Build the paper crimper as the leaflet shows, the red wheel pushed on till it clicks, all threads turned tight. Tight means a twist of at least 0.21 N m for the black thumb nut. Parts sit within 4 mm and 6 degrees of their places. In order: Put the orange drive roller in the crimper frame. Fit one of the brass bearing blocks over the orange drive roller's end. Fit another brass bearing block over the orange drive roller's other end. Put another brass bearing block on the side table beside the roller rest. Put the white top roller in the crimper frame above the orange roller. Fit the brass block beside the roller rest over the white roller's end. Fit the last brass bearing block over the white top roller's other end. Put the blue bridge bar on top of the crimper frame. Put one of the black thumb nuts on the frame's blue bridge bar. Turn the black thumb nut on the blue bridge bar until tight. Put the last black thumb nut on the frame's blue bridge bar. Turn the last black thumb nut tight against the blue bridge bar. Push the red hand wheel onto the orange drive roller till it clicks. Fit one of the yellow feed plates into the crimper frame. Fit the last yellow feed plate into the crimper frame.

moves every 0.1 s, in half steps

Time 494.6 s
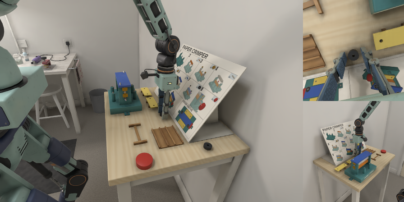C529 R514593394500600500473500596036e466455366

hold
hold
hold
R500500500500500500493
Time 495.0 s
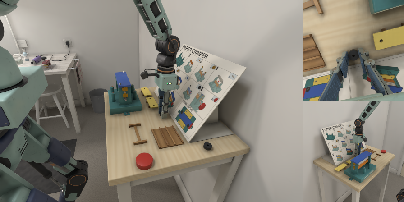C529 R514593394500600500473500596027e466455366

hold
R500500500500500500504
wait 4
R498474501500492500500
R494444505500480500500
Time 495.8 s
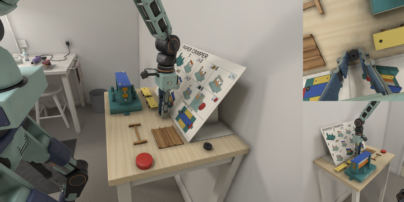C529 R514591394500600500471500596026e465454366

R480416519500454500500e466452473
R462404537499428502500
R447406553499412502500
R437418565499406502500
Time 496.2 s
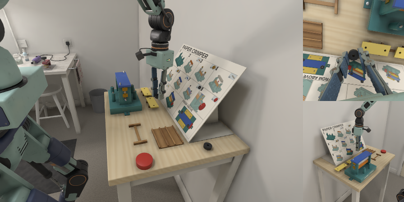C529 R506572401500600500429500571026e456442361

R431430571500400500500
R429442573499400502500
R428450575499400502500
R428456575499402502500
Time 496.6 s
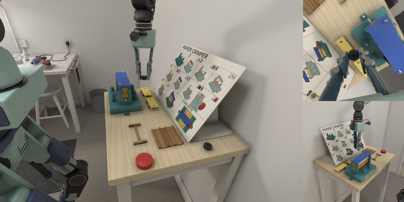C529 R491558417500600499400500501026e448436361

R426464574499400502500
R429472573501402502500
R431482571501400502500
R438490563502404501500e517516513
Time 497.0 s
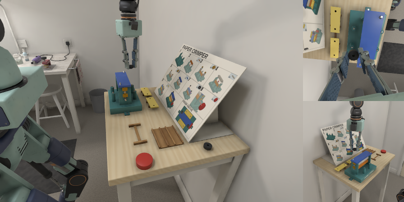C529 R475551433500600499427499432026e447435364

R449504552502412501500
R464516537500428500500
R481526522500454500500
R494530507502480501500
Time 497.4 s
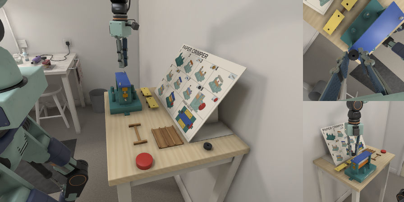C529 R466554441500600499472499404026e451440368

R500520500502494501500
hold
R500500500500500500500
hold
hold
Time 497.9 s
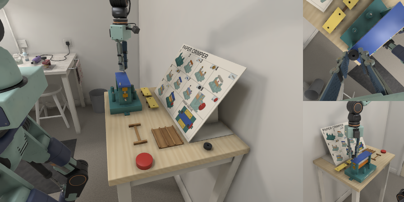C529 R466556441500600500475500403026e452441368

R500504500
R500506500
R500508500
R500506500
